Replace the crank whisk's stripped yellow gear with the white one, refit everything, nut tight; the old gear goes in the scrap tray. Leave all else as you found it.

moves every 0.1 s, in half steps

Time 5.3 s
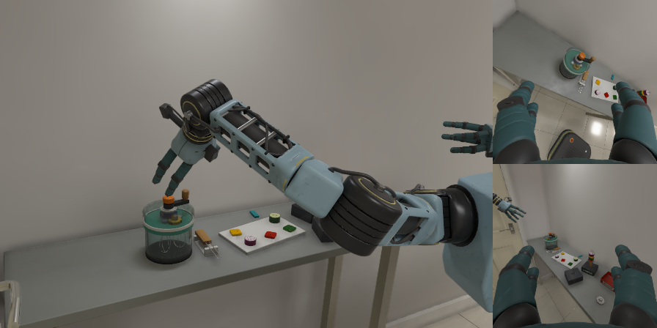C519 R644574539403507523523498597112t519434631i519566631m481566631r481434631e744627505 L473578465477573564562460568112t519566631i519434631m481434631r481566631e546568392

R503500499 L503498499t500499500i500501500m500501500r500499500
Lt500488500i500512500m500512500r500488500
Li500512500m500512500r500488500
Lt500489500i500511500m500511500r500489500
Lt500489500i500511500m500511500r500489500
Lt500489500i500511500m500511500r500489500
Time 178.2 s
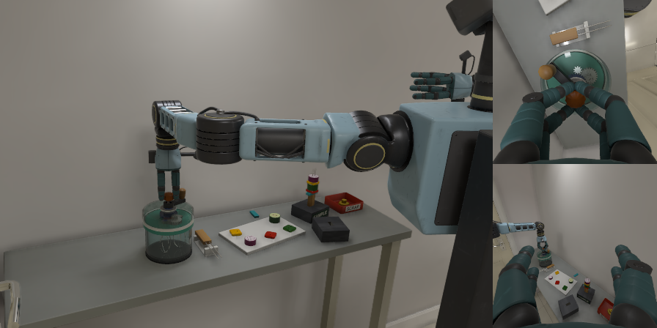C519 R619542550404507527527498596112t519434631i519566631m481566631r481434631e717595511 L454618519500600500520500402000t520507629i519493629m481493629r481507630e491558452

L502510496
L504510497
hold
hold
L503498499
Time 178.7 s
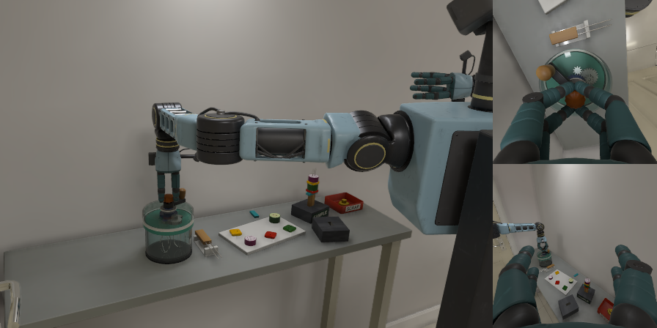C519 R619542550404507527527498596112t519434631i519566631m481566631r481434631e717595511 L454619519500600500520500402000t520507629i519493629m481493629r481507629e491558452

hold
hold
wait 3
L504498497500512500500
L504498497499528502500
L504498497499562502500
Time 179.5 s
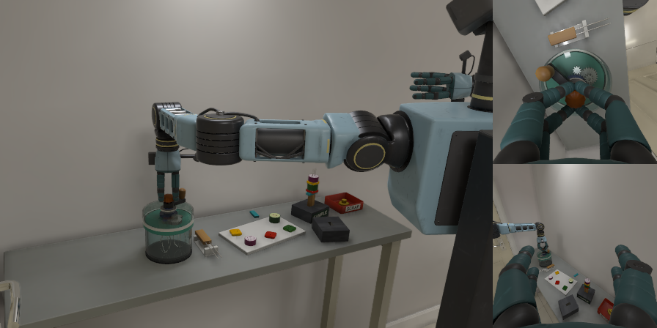C519 R619542550404507527527498596112t519434631i519566631m481566631r481434631e717595511 L454619519500600500514500401000t520507629i519493629m481493629r481507629e491558452

L504498497500596500500
L504498497500618500500
L504498497500628500500t499495498i500509496m500509496r500490496
L504498497500630500500
L503498499500630500500
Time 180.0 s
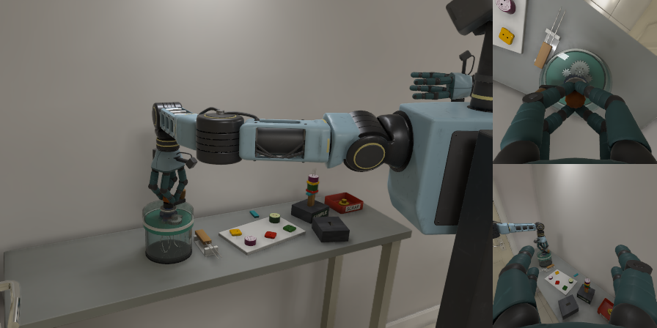C519 R619542550404507527527498596112t519434631i519566631m481566631r481434631e717595511 L454619519500600500437500422000t520507629i519492629m481493629r481507630e491558452

L501498498500630500500
L501498498502630501500
L501500498502630501500
L501500498499630502500
L501500498499630502500
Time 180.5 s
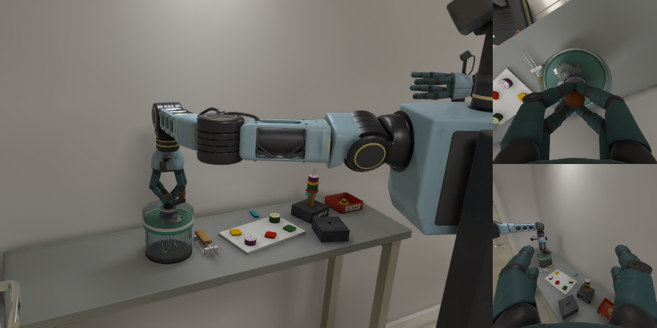C519 R619542550404507527527498596112t519434631i519566631m481566631r481434631e717595511 L454619519500600500400500507000t520507629i519492629m481493629r481507630e491558452

L503498499500630500500
L501498498500630500500
L501500498500630500500
L501500498502630501500
L503500499502630501500
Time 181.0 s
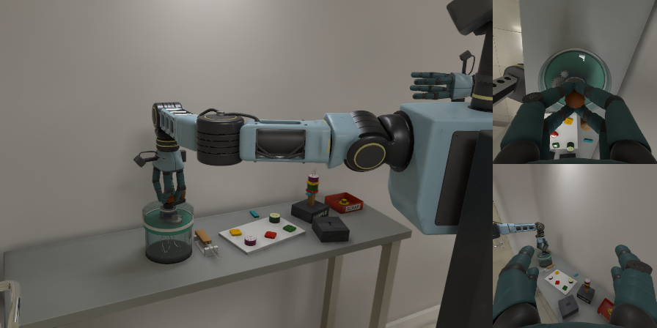C519 R619542550404507527527498596112t519434631i519566631m481566631r481434631e717595511 L454619519500600500441500581000t519506629i519492629m481493629r481507630e491558452

L503500499500630500500
L501500498500632500500
L501500498500632500500
L503500499500630500500
L503500499500630500500
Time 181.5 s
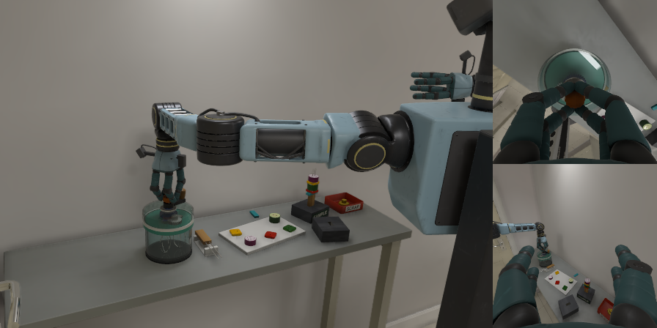C519 R619542550404507527527498596112t519434631i519566631m481566631r481434631e717595511 L454619519500600500543500590000t519506629i519492629m481493629r481507630e491559452

L503500499500630500500
L503500499500630500500
L503500499500630500500
L503500499500630500500
L503500499500630500500
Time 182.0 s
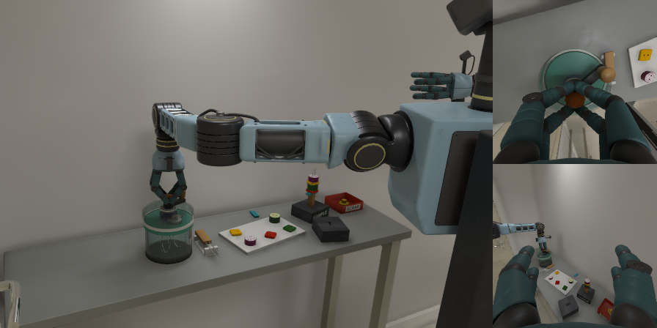C519 R619542550404507527527498596112t519434631i519566631m481566631r481434631e717595511 L454619519500600499599500516000t519506629i519492629m481493629r481507630e491559452

L503500499500630500500
L503500499500630500500
L503500499500632500500
L503500499500624500500
L503500499500588500500
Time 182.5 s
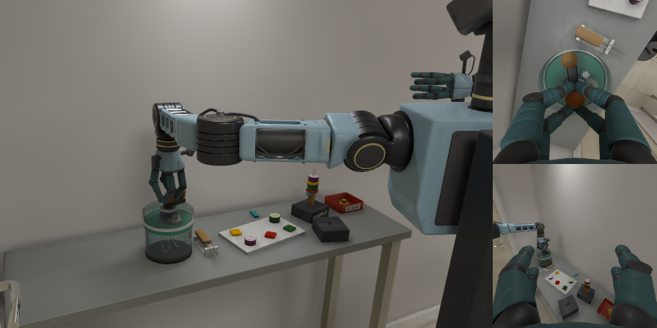C519 R619542550404507527527498596112t519434631i519566631m481566631r481434631e717595511 L454619519500600500569500428000t519507629i519492629m481493629r481507630e491558452

hold
hold
hold
hold
L503500499500500500500t499496499i500498500m500510496r500502500
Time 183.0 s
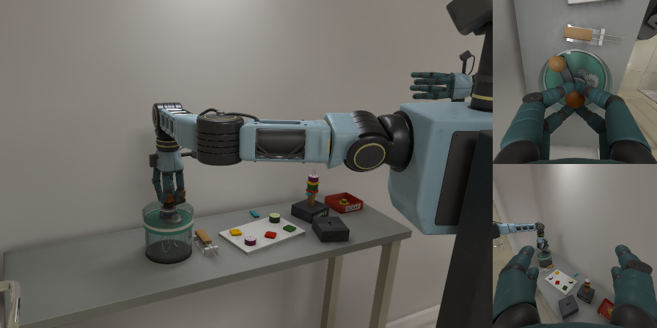C519 R619542550404507527527498596112t519434631i519566631m481566631r481434631e717595511 L454619519500600500554500416000t519507629i519492629m481493629r481507630e491558452

hold
Li500498500r500502500
Li500498500m500507497r500502500
Lm500504498r500502499
Lt499498499i500498500
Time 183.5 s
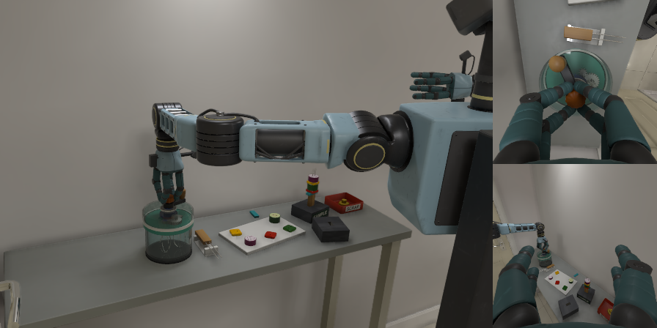C519 R619542550404507527527498596112t519434631i519566631m481566631r481434631e717595511 L454619519500600500554500416000t520506630i519490629m481495629r481511630e491559452

Lr500502499
hold
Li500498499r500503500
Lr500503500
Li500498500
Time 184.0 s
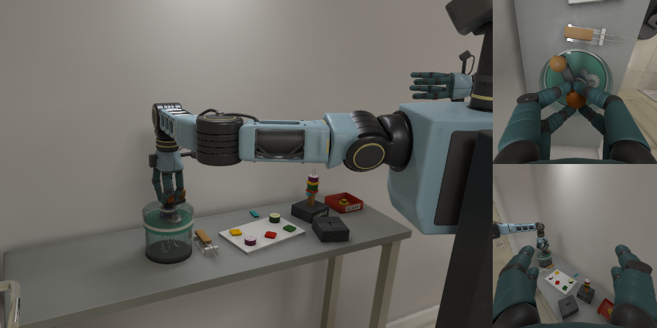C519 R619542550404507527527498596112t519434631i519566631m481566631r481434631e717595511 L454619519500600500554500416001t520505629i519488628m481495629r481513629e491559452

Li500497500r500504501
Li500497500r500504501
Li500498500m500503499
Li500501500m500501500r500499500
Lt500501500i500501500m500499500
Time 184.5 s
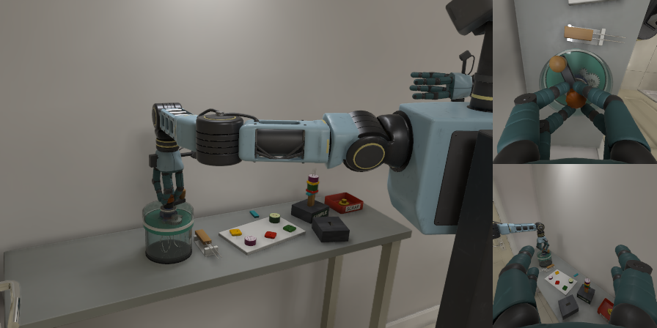C519 R619542550404507527527498596112t519434631i519566631m481566631r481434631e717595511 L454619519500600500554500416003t519505629i519485629m481494629r481516629e491559452

Lt500503500i500498500m500497500r500501499
L504500497500498500500t500505500i500496500m500496499r500504499
L504500497500494500500i500499500m500497500r500501500
L504498497500484500500t500503500i500503500m500498500r500497500
L502496496500446500500t500502500r500495500
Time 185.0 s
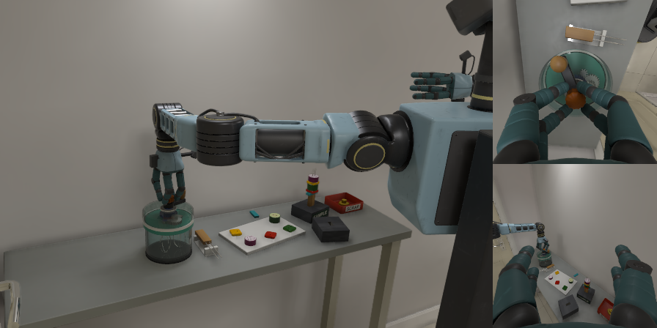C519 R619542550404507527527498596112t519434631i519566631m481566631r481434631e717595511 L454620519500600500559500419009t520510629i519485629m481489629r481516629e491559452

L502492496500404500500m500499500
L504490497500372500500
L504490497500360500500
L504492497502358501500
L504496497502358501500
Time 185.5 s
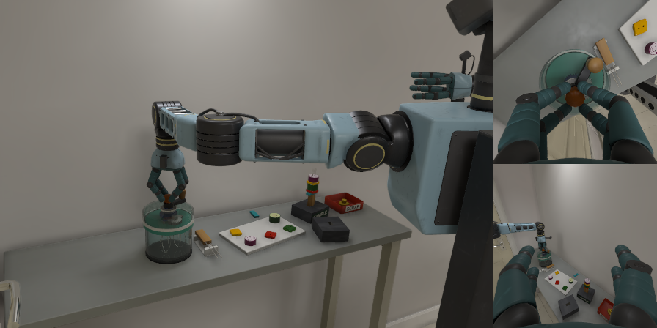C519 R619542550404507527527498596112t519434631i519566631m481566631r481434631e717595511 L454618519500600500600500500008t520511629i519487629m481488630r481513629e491559452

L504496497500358500500m500502499
L504498497500358500500
L504498497500358500500
L503498499500358500500
L504498497500358500500
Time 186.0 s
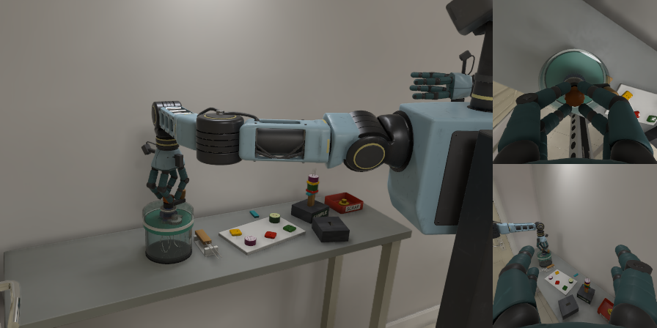C519 R619542550404507527527498596112t519434631i519566631m481566631r481434631e717595511 L454618519501600500558500581008t520511629i519487629m481488629r481513629e491558452

L504498497500358500500
L504498497500358500500m500503499
L503498499500358500500
L501498498499358502500m500502500
L502498496499358502500
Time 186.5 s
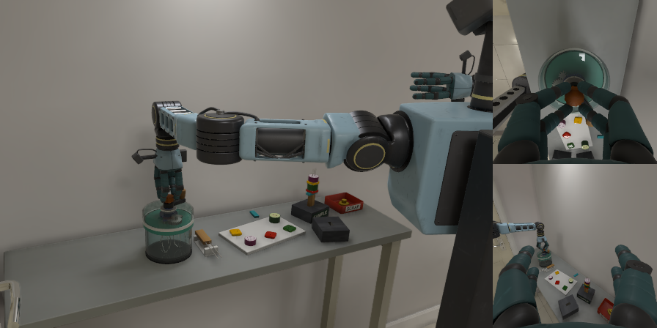C519 R619542550404507527527498596112t519434631i519566631m481566631r481434631e717595511 L454618519500600500449500586008t520511629i519487629m481489629r481513629e491558452

L502498496500358500500
L504498497500358500500
L503498499500358500500
L503498499500358500500
L504498497500358500500m500502499
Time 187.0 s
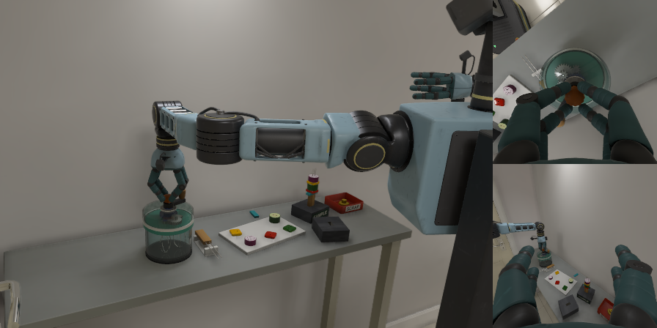C519 R619542550404507527527498596112t519434631i519566631m481566631r481434631e717595511 L454618519500600500400500498008t520511629i519487629m481489629r481513629e491558452

L504498497500358500500t500499500
L504498497500358500500
L502498496500358500500
L502498496500358500500
L502498496500358500500m500501500
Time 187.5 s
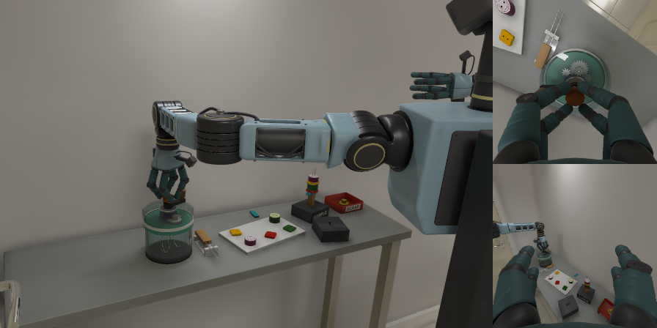C519 R619542550404507527527498596112t519434631i519566631m481566631r481434631e717595511 L454618519500600500453500412008t520511629i519487629m481490629r481513629e491558452

L504498497500358500500
L504498497502366501500t499499500
L504498497502404501500m500501499
hold
L504498497500484500500
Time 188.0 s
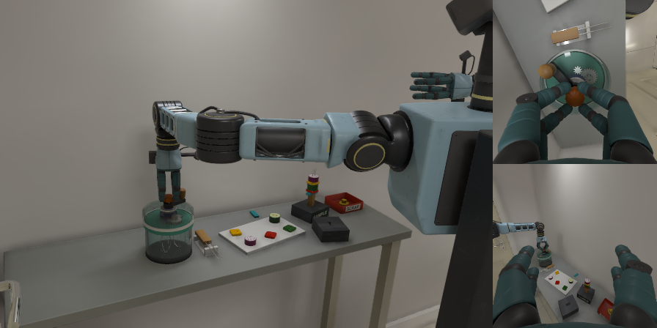C519 R619542550404507527527498596112t519434631i519566631m481566631r481434631e717595511 L454618519500600500524500403007t519511629i519487629m481489629r481513629e491557452

Lt500499500
hold
Li500492503r500508503
hold
Li500493502r500507502
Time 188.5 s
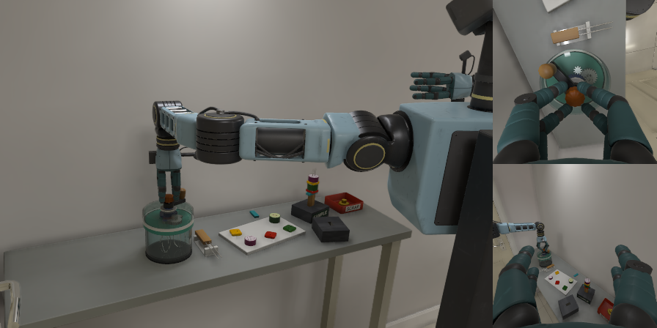C519 R619542550404507527527498596112t519434631i519566631m481566631r481434631e717595511 L454618519500600500524500403012t519510630i519482631m481489629r481518631e491558452

hold
hold
Lm500501500
hold
hold
L501498498
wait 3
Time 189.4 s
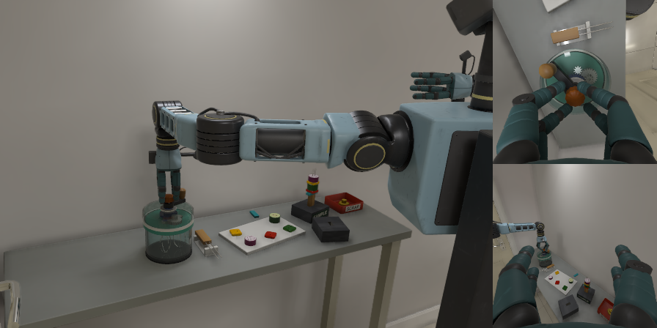C519 R619542550404507527527498596112t519434631i519566631m481566631r481434631e717595511 L454618519500600500524500403015t519511630i519479631m481489629r481521631e491558452

Lt500513500m500491499
Lt500517499m500492498
Lt500517498m500492498
L504498497t500504500m500493501
Lt500497502m500496503
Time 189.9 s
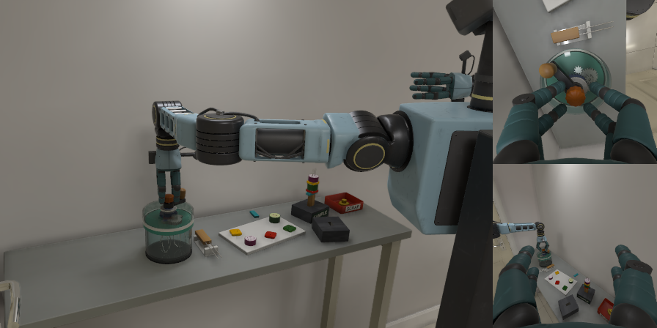C519 R619542550404507527527498596112t519434631i519566631m481566631r481434631e717595511 L454618519500600500524500403032t519527628i519479631m481480628r481521631e491558452

Lt500494502m500498503
hold
Lm500501501
Lt500499501
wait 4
L502502496t500494500i500505500m500505500r500495500
L502504496
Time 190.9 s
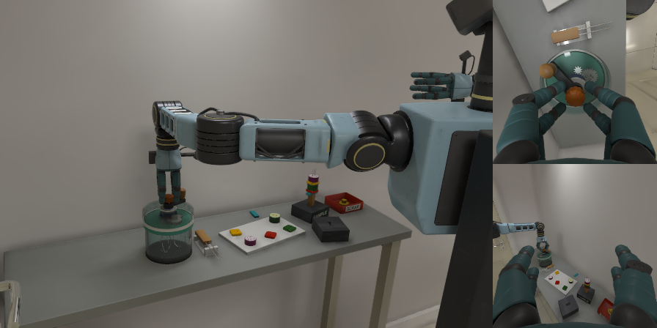C519 R619542550404507527527498596112t519434631i519566631m481566631r481434631e717595511 L454618519500600500524500403024t519520631i519480631m481480631r481521631e491558452

L502504496t500494500i500505500m500505500r500495500
L504502497t499494500i500505500m500505500r500495500
L504500497500502500500t499494500i500505500m500505500r500495500
L504500497t500494500i500505500m500505500r500495500
L502502496500512500500t500499500i500505500m500505500r500495500
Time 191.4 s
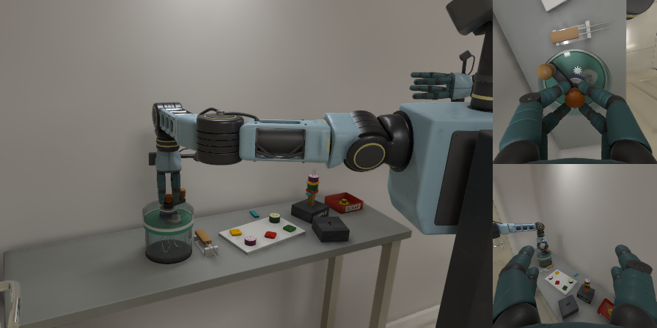C519 R619542550404507527527498596112t519434631i519566631m481566631r481434631e717595511 L454619519500600500524500403008t518511632i519487631m481487631r481513631e491558452

L502502496500526500500t500500499i500505500m500505500r500495500
L501502498500560500500i500501500m500501500r500497500
L502502496500594500500t500494498i500505498m500504498r500495498
L502500496500620500500t500491497i500510495m500508496r500491495
L502500496500630500500t500489497i500513494m500511495r500488494
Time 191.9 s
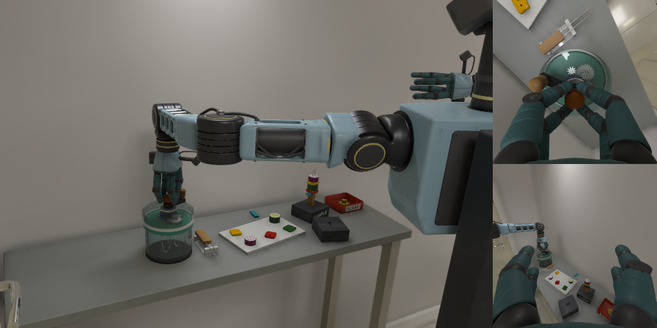C519 R619542550404507527527498596112t519434631i519566631m481566631r481434631e717595511 L454620519500600500476500403002t519508630i519490631m481491630r481509631e491558452

L503500499500632500500t500492497i500513494
L503498499500632500500m500510495
L504498497502632501500
L504498497502630501500t499495498m500509496
L504498497500630500500
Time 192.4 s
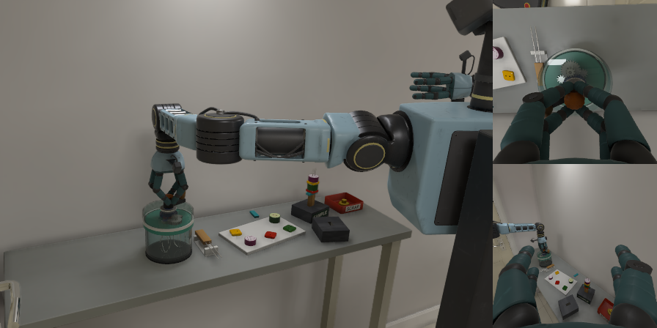C519 R619542550404507527527498596112t519434631i519566631m481566631r481434631e717595511 L454620519500600500406500466000t519506630i519491630m481493629r481508630e491557452

L504498497500632500500
L504498497500632500500
L502498496502632501500
L502498496501632503500
L502498496502632501500
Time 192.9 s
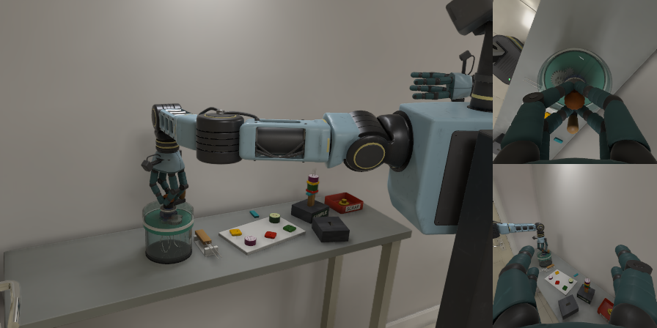C519 R619542550404507527527498596112t519434631i519566631m481566631r481434631e717595511 L454620519500600500419500559000t519506630i519491630m481492630r481508630e491558452

L502498496500632500500
L502498496500630500500
L502498496500630500500
L502498496500626500500
L502498496500602500500
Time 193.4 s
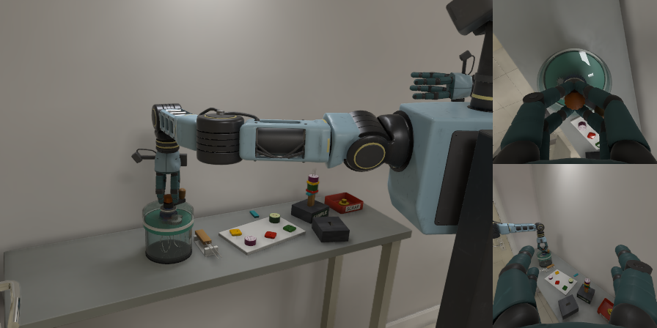C519 R619542550404507527527498596112t519434631i519566631m481566631r481434631e717595511 L454620519501600500503500600000t519506630i519491630m481493630r481508630e491558452

L502498496502576501500
L502498496502554501500
L502498496502546501500
L502498496500544500500t499493497i500511495r500490495
L501498498500544500500
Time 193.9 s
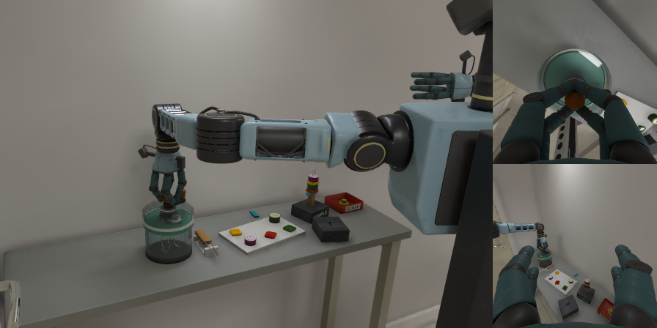C519 R619542550404507527527498596112t519434631i519566631m481566631r481434631e717595511 L454620519500600500548500588000t519507630i519492630m481493630r481508630e491558452

L501498498500542500500
L502498496500542500500t499495497i500509496m500507497r500492496
L502498496500542500500t499494497i500510495m500508496r500491496
L502498496500544500500t499493497i500511495m500509496r500490495
L502498496500544500500t499496498i500507497m500505498r500494497
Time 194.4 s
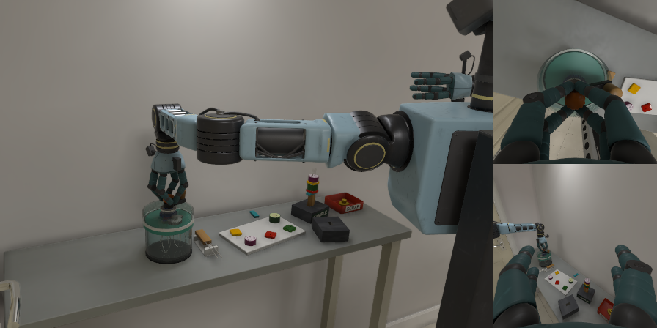C519 R619542550404507527527498596112t519434631i519566631m481566631r481434631e717595511 L454620519500600500571500571000t519507630i519492630m481493630r481508630e491558452

L502498496500548500500
L502498496500572500500
L501498498500600500500
L501498498500620500500
L504498497500628500500t499494498i500509496m500507497r500491496
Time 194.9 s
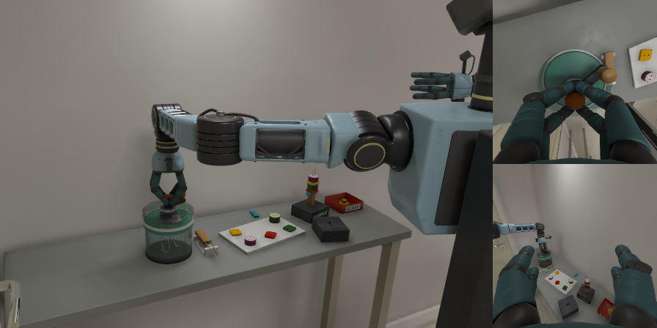C519 R619542550404507527527498596112t519434631i519566631m481566631r481434631e717595511 L454620519501600500599500516000t519507630i519491630m481493630r481509630e491559452

L504500497500630500500t499493497i500510495m500509496r500490495
L504500497500632500500i500511495r500489495
L502498496500632500500
L502498496500626500500r500490496
L502498496500588500500
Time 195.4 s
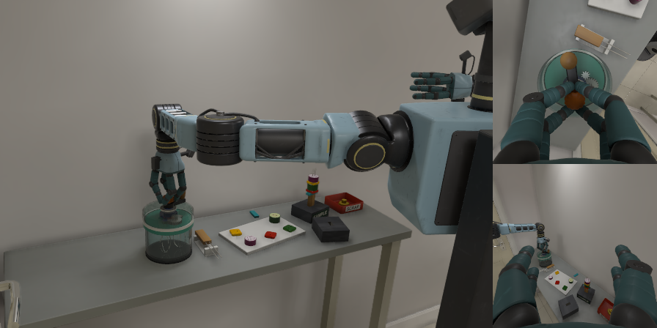C519 R619542550404507527527498596112t519434631i519566631m481566631r481434631e717595511 L454620519500600499569500428000t519507630i519492630m481493630r481508630e491559452

L502498496500546500500
hold
Lt499496499i500507497m500505498r500494498
hold
Li500498500r500502500
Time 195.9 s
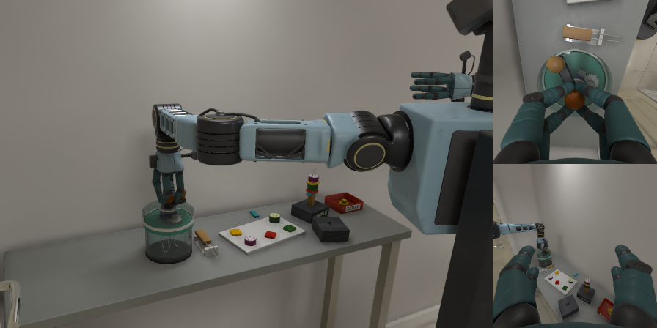C519 R619542550404507527527498596112t519434631i519566631m481566631r481434631e717595511 L454620519500600499553499415000t519507630i519491630m481492630r481508630e491559452

hold
Li500498499m500506497r500502499
Li500498499r500502499
Li500498500r500502500
Li500498500m500505498r500502500
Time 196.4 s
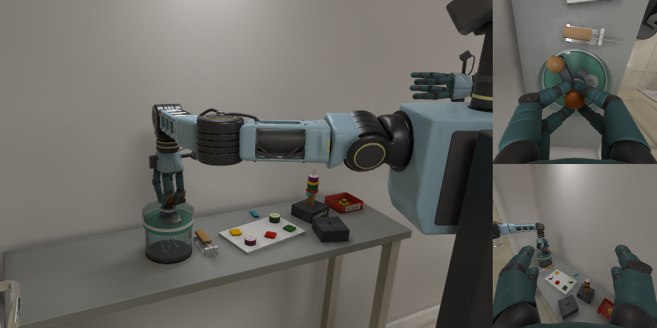C519 R619542550404507527527498596112t519434631i519566631m481566631r481434631e717595511 L454620519500600499554499416003t519506630i519487630m481493629r481511630e491559452

Li500498500r500502500
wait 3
Lt499498499i500499500m500502499r500501500
Lt500499500i500501500m500499500r500499500
L503500499t500502500i500498500m500498500r500502500
L503500499502498501500t500505500i500496500m500496500r500504500
L503500499502494501500t499512500i500493500m500492500r500507500
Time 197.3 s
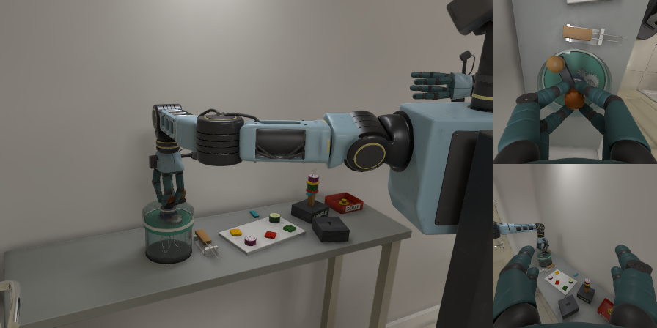C519 R619542550404507527527498596112t519434631i519566631m481566631r481434631e717595511 L454620519500600499554500416008t520508630i519484630m481491630r481515630e491559452

L502500496500484500500t499513501i500497501m500490501r500504501
L502494496500446500500t499511501i500500501m500489502r500501501
L504488497500404500500t500503500m500495501r500500501
L503486499500372500500t500499500i500501500
L503488499500360500500m500501500
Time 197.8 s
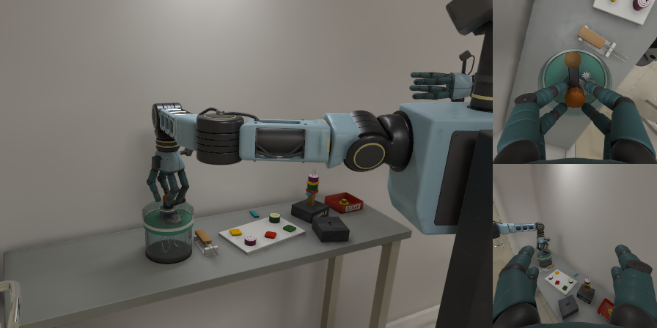C519 R619542550404507527527498596112t519434631i519566631m481566631r481434631e717595511 L454619519500600500586500449022t519520631i519482631m481481631r481518631e491558452

L501492498500358500500
L502494496500358500500
L504496497500358500500
L504498497500358500500
L504498497500358500500
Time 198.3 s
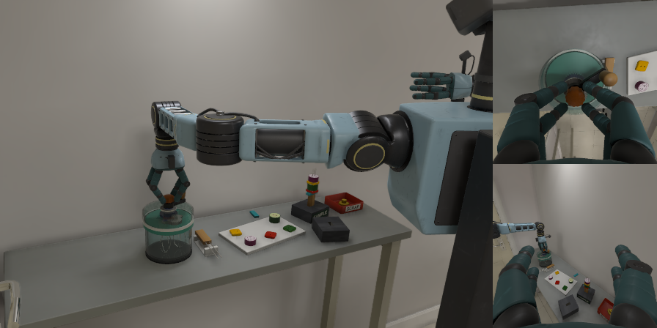C519 R619542550404507527527498596112t519434631i519566631m481566631r481434631e717595511 L454618519501600500591499541021t519519631i519482631m481482631r481518631e491558452

L502498496499358502500
L502498496499358502500
L504498497499358502500
L504498497500358500500
L504498497500358500500
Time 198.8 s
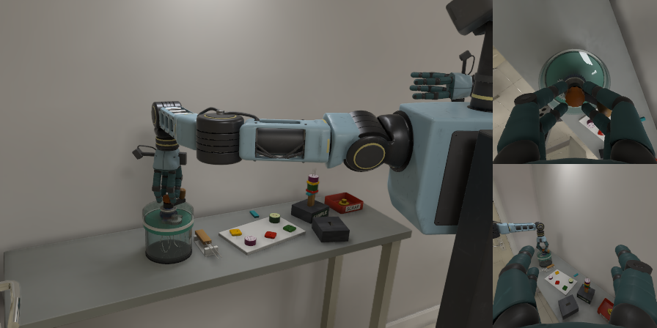C519 R619542550404507527527498596112t519434631i519566631m481566631r481434631e717595511 L454618519500600500510500600021t519519631i519482631m481482631r481518631e491558452

L504498497500358500500
L503498499500358500500
L503498499500358500500
L502498496500356500500
L502496496500356500500
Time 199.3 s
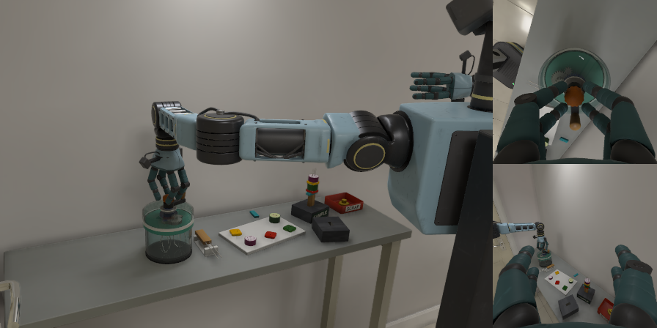C519 R619542550404507527527498596112t519434631i519566631m481566631r481434631e717595511 L454618519500600500412500548021t519519631i519482631m481482631r481518631e491558452

L502496496500358500500
L504498497500358500500
L504498497500358500500
L504498497500358500500
L504498497500358500500
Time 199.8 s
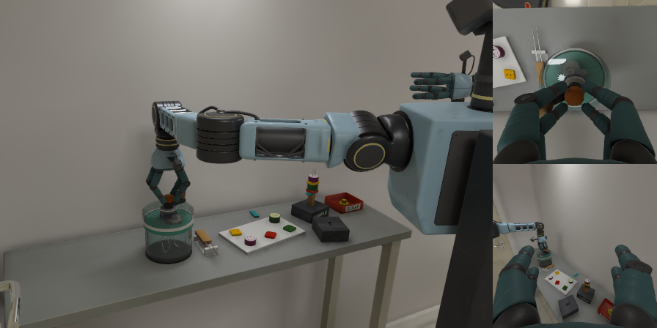C519 R619542550404507527527498596112t519434631i519566631m481566631r481434631e717595511 L454618519500600500415500447021t519519631i519482631m481482631r481518631e491557452

L504498497500358500500
L504498497500358500500
L504498497500358500500
L502498496500366500500
L501498498500404500500
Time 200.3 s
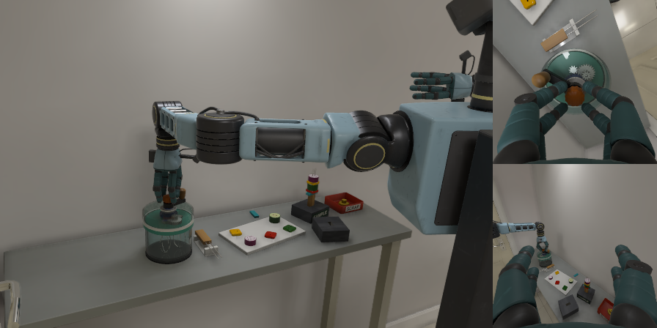C519 R619542550404507527527498596112t519434631i519566631m481566631r481434631e717595511 L454618519500600500494500400021t519519631i519482631m481482631r481518631e491558452

hold
hold
L504498497
hold
hold
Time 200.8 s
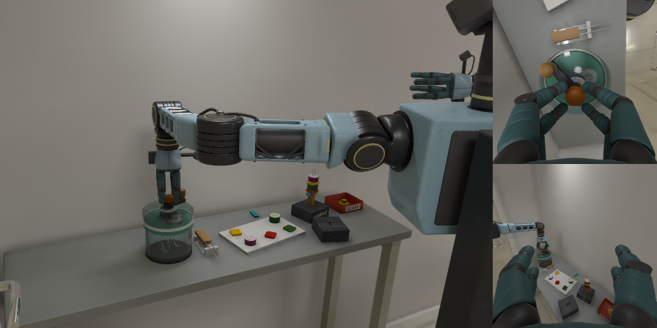C519 R619542550404507527527498596112t519434631i519566631m481566631r481434631e717595511 L454618519500600499525500403021t519519631i519482631m481482631r481518631e491558452

L504502497t500495500i500504500m500504500r500495500
L504506497
Lt500495500i500504500m500504500r500495500
Lt500495500i500504500m500504500r500495500
L502500496t500495500i500504500m500504500r500495500
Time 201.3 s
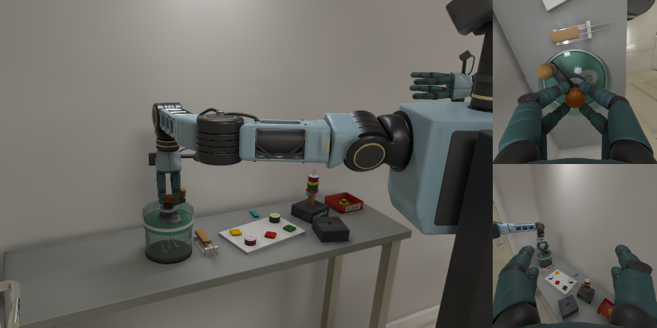C519 R619542550404507527527498596112t519434631i519566631m481566631r481434631e717595511 L454619519500600499525499403011t519513631i519486631m481486631r481513631e491558452

L502500496500502500500t500495500i500504500m500504500r500495500
L502502496500512500500t500501500i500504500m500504500r500495500
L503504499500526500500i500499500m500502500r500501500
L503504499500562500500t500496498i500505498m500504498r500495498
L504504497500598500500t500491497i500509496m500508496r500491495
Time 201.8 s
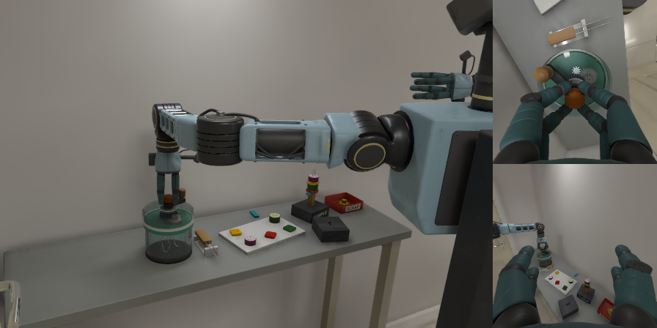C519 R619542550404507527527498596112t519434631i519566631m481566631r481434631e717595511 L454620519500600499510499401007t519511631i519488631m481490631r481511631e491559452

L502502496500624500500t500489496i500513494m500511495r500486493
L502500496500632500500t500492497r500488494
L504500497500634500500i500511495
L504498497500634500500m500509496r500490496
L504498497500636500500
